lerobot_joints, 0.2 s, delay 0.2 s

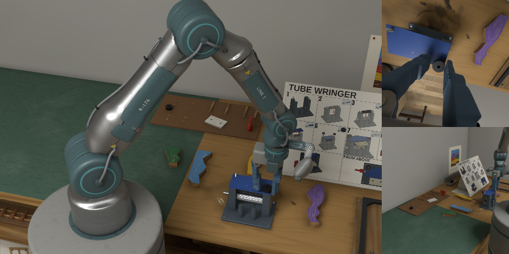R joints 40 35 115 0 30 125, 403 -314 124, 0 0 -100, 25 -97 -1, 33. Torso joints 265. Base. Camera -662 -732 1238, 66 43 -62, 52 -85 -3
{"j1.pos": 40.1, "j2.pos": 35.1, "j3.pos": 115.3, "j4.pos": 0.2, "j5.pos": 29.7, "j6.pos": 125.3, "grip.pos": 36, "t1.pos": 264.8, "forward.pos": 0.0, "left.pos": 0.0, "turn_left.pos": 0.0}

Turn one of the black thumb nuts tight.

{"j1.pos": 38.8, "j2.pos": 35.3, "j3.pos": 115.0, "j4.pos": 1.0, "j5.pos": 29.6, "j6.pos": 71.2, "grip.pos": 36, "t1.pos": 264.8, "forward.pos": 0.0, "left.pos": 0.0, "turn_left.pos": 0.0}
